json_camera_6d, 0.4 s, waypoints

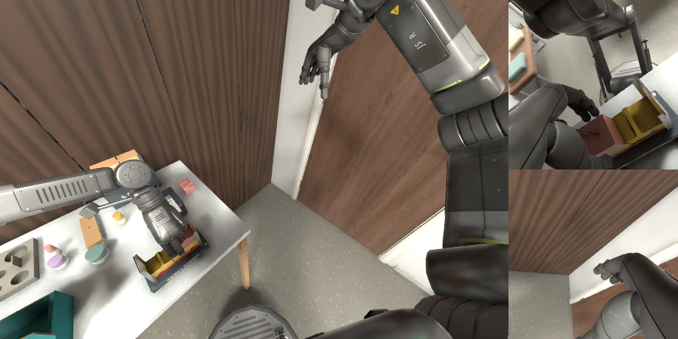R 161 -228 465, 0 73 68, -24 -66 71, 96, tips 15 -12 123, 21 106 124, 4 106 125, -13 107 122, -28 104 102. L -240 209 488, -7 67 74, -69 -57 45, 53, tips 14 -14 124, 23 -81 125, 6 -82 125, -10 -43 57, -22 -41 52. Base. Camera 1433, 0 -73 -68
{"right": {"position": [0.161, -0.228, 0.465], "rotation": [-0.971, 0.159, -0.176, -0.237, -0.664, 0.709], "gripper": 0.096, "thumb": [0.015, -0.012, 0.123], "index": [0.021, 0.106, 0.124], "middle": [0.004, 0.106, 0.125], "ring": [-0.013, 0.107, 0.122], "little": [-0.028, 0.104, 0.102]}, "left": {"position": [-0.240, 0.209, 0.488], "rotation": [-0.719, 0.475, -0.507, -0.691, -0.568, 0.448], "gripper": 0.053, "thumb": [0.014, -0.014, 0.124], "index": [0.023, -0.081, 0.125], "middle": [0.006, -0.082, 0.125], "ring": [-0.010, -0.043, 0.057], "little": [-0.022, -0.041, 0.052]}, "base": [0.000, 0.000, 0.000]}

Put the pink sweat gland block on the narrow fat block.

{"right": {"position": [0.161, -0.228, 0.465], "rotation": [-0.971, 0.159, -0.176, -0.237, -0.663, 0.710], "gripper": 0.096, "thumb": [0.015, -0.012, 0.123], "index": [0.021, 0.106, 0.124], "middle": [0.004, 0.106, 0.125], "ring": [-0.013, 0.107, 0.122], "little": [-0.028, 0.104, 0.102]}, "left": {"position": [-0.242, 0.150, 0.449], "rotation": [-0.719, 0.475, -0.507, -0.690, -0.568, 0.448], "gripper": 0.057, "thumb": [0.015, -0.011, 0.124], "index": [0.023, -0.083, 0.125], "middle": [0.006, -0.083, 0.125], "ring": [-0.010, -0.041, 0.065], "little": [-0.021, -0.039, 0.058]}, "base": [0.000, 0.000, 0.000]}
